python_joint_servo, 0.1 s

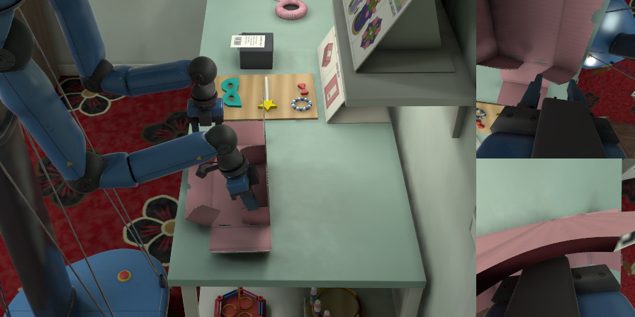R joints -13 8 94 -4 -86 13, 544 -126 81, 30 0 -95, 0 -100 0, 0. L joints -17 1 109 0 -109 -72, 419 113 100, 0 -1 -100, -100 -3 0, 52. Torso joints 770. Base. Camera 580 -1297 1279, -4 75 -66, 100 3 -3
right.servo_j([-0.218, 0.147, 1.642, -0.062, -1.494, 0.219])
right.gripper.move(0.000)
left.servo_j([-0.290, 0.015, 1.894, 0.006, -1.907, -1.249])
left.gripper.move(0.052)
torso.move(0.770)
base.move(0.000, 0.000, 0.000)

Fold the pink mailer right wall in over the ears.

right.servo_j([-0.219, 0.146, 1.630, -0.062, -1.489, 0.220])
left.servo_j([-0.289, 0.019, 1.862, 0.003, -1.879, -1.251])
